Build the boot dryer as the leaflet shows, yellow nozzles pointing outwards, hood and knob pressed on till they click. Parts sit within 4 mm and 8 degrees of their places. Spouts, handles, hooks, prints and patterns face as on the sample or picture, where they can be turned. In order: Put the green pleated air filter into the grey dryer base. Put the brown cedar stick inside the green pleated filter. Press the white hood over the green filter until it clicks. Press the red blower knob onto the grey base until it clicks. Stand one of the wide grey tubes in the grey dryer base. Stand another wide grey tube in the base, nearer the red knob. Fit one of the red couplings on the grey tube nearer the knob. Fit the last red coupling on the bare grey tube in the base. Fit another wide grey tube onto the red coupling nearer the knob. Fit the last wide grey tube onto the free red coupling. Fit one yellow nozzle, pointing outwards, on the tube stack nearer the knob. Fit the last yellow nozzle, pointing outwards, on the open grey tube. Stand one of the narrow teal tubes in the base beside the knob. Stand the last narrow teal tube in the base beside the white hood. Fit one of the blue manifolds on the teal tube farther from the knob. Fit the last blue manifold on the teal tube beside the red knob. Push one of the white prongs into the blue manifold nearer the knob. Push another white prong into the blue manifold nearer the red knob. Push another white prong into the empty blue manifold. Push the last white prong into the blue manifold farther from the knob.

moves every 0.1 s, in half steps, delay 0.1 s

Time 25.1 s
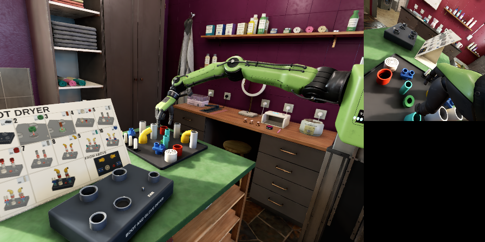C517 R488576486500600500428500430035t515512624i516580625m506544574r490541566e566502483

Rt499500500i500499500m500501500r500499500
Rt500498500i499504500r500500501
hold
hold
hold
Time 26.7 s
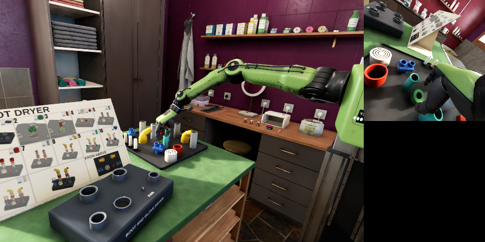C517 R488593485500600500410500456033t515514624i515580625m506544574r490541566e568506485

R498516499500516500500
R500512500500512500500
R500510500500508500500
R500506500500506500500
hold
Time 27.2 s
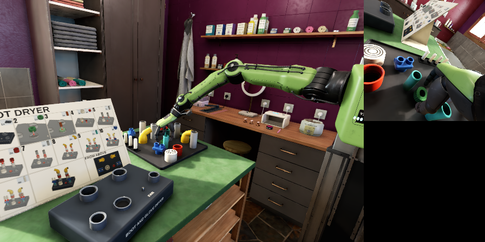C517 R488597485500600500405500469033t515514624i515580625m506544574r490541566e568506485

R501500498
R501500498
hold
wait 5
R500498500t500506500i500495500
R502498501500498500500
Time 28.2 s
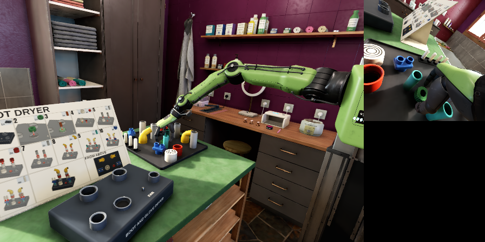C517 R488598485500600500405500470033t515514624i515579625m506544574r490541566e568506485

Ri500495500
R503498499500498500500t500504500i500496500
Rt500503500i500496500
Rt500503500i500496500
Rt500504500i500496500
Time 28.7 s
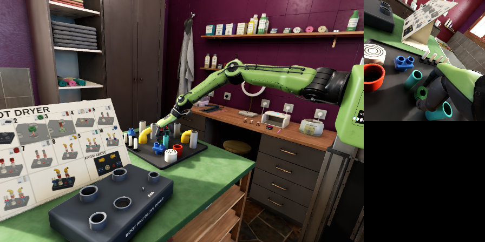C517 R488597485500600499405500469022t515521624i515572625m506544574r490541566e568506485

Ri500496500
Rt500502500i500498500
Rt500506499i501494499m500500498r500500498
R500500500t500510498i501489498m500500497r500500497
Rt500511497i501489497m500500497
R500498500t500513497i501487497m500500497r500500497
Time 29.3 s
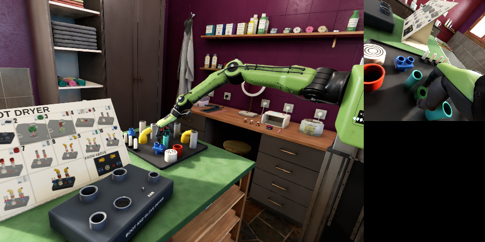C517 R488597485500600500405500469019t515523624i515570625m506544572r490541565e568506485

R501490498500492500500m500500497r500500497
R501480498500482500500t501512498m500500497
R501470498500476500500m500500497r500500497
R502462501500472500500
R500452500500468500500m500500497r500501497
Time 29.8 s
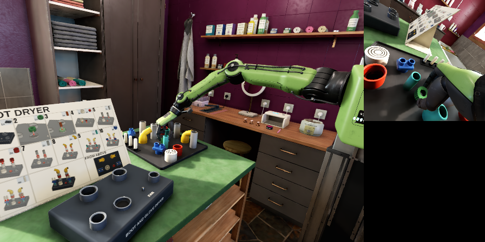C517 R488594485500600499409500459018t515524624i515570625m506544568r490541561e568506485

R501444498500464500500
R499440493500464500500m500500497r500501498
R498436486500464500500
R498440468499464502500m500501498r500501498
R499446448497464501500
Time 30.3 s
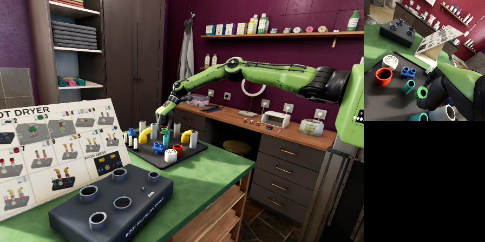C517 R488579484500600500426500432018t516524624i514570625m506544564r490542557e567503483

R499460424496464503500
R499470406496466505500
R504478397496468505500
R507482394496470505500
R514486393496474505500
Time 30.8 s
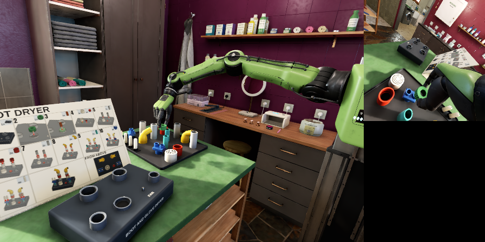C517 R487569464497600497451496413019t516524624i514570625m506545563r490543556e564496478

R521488394496476505500
R527488395495478506500
R530490399496482509500
R522486410493490514500t499513497r500501500
R509480427490500520500
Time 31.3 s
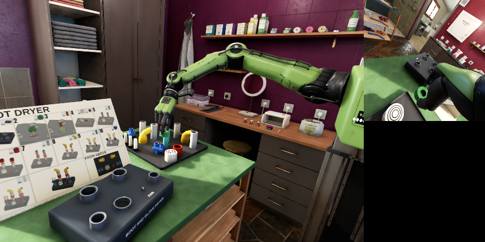C517 R492566436493599493471491405019t516524624i514570625m506545563r490543556e563488474

R488478461486510524500
R470474494487516527500
R458474517487520527500
R456476525488522525500
R456476530488524525500
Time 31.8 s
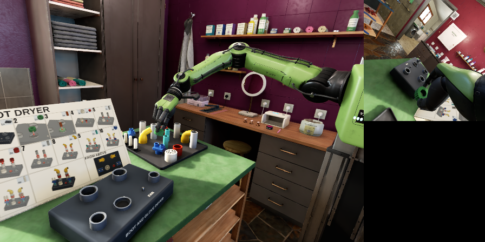C517 R487560427471595485467476409019t514524624i514570625m506545563r490544556e567488480

R456476532488526525500
R458478535489526523500
R460480536489526522500t501512497
R462482537489528522500
R464482536490530520500
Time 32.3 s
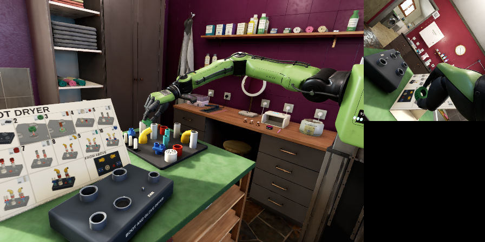C517 R475554436448584485454458421019t514524624i514570625m506545563r490544556e572498488

R468484538489530519500
R470486539489530517500
R472492540490532515500
R474494539489532513500
R478498536488532512500
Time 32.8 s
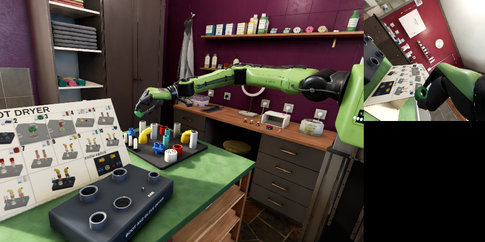C517 R466550447432573495443443441019t514524624i514570625m506545563r490544556e576510493

R481502535488532510500
R485506531488534507500
R488508525489532504500
R493508514494520504500
R497504505497508501500
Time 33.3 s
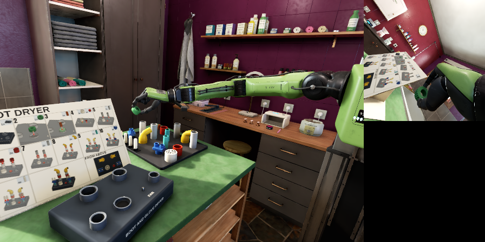C517 R461550456428569508434434466019t514524624i514570625m506545563r490544556e578525493

hold
hold
R497506505496514500500
R495514511489526499500
R496524507487532496500
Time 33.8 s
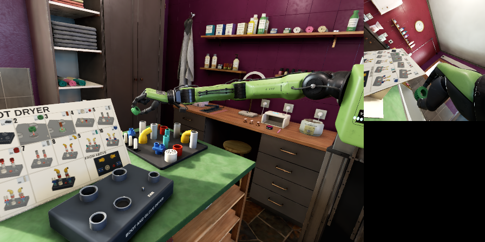C517 R461551458428568511432432472019t514524624i514570625m506545563r490544556e578530491

R498528499486532493500
R503530486483530489500
R506532474483528485500t502512498
R510532462484526483500
R515532452484524479500
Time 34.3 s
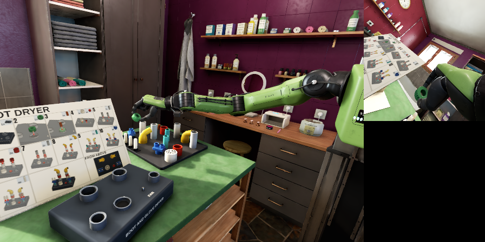C517 R461559457438576520423437502019t515524624i514570625m506545563r490544556e576547481

R520528436483520476500
R524526423482516473500
R528520411483512472500
R531512404484508470500
R534504403485502472500
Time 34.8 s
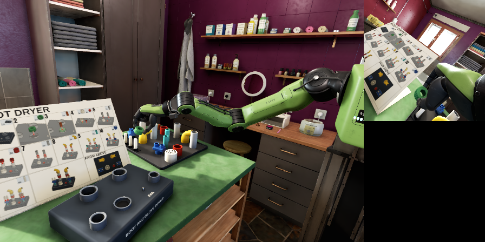C517 R467567439460591515413458525019t516524624i514570625m506545563r490544556e569559460

R535498401486498473500
R535492401490492475500
R534490399492488476500
R532490398494482481500
R529490396495478484500
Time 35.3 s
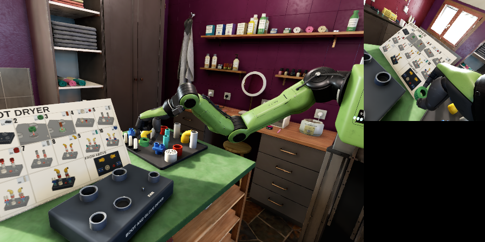C517 R477567412483598503405483525019t516524624i514570625m506545563r490544556e564561438

R526492397497472487500
R527496395500468491500t499512497
R531500395501466494500
R535500397500466496500
R541502398499466497500
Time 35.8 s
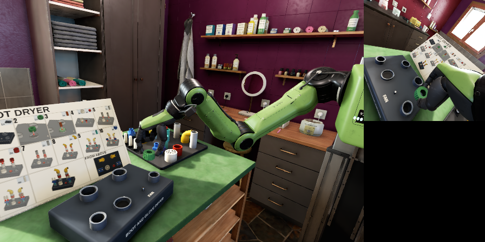C517 R485566385493600499400493500019t515524624i514570625m506545563r490544556e564561419

R543502399499466497500
R547504400501466498500
R548506401502464496500
R551508400502464496500
R553506401501466498500
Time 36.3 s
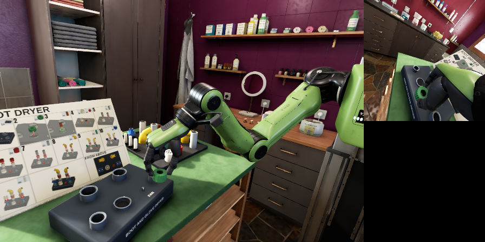C517 R496567359496600498405496468019t515524624i514570625m506545563r490544556e569563402

R556508405501466498500
R559510407501464498500
R561512407501464498500
R562512410501464498500
R561516416503466499500
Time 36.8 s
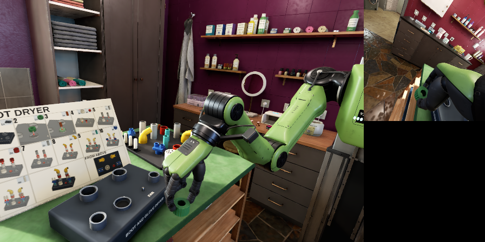C517 R511569334499600499420498439019t515524624i514570625m506545563r490544556e577562387

R560518423501468498500
R550518440501476498500
R536512458500482500500
R520508477500490500500
R508502493
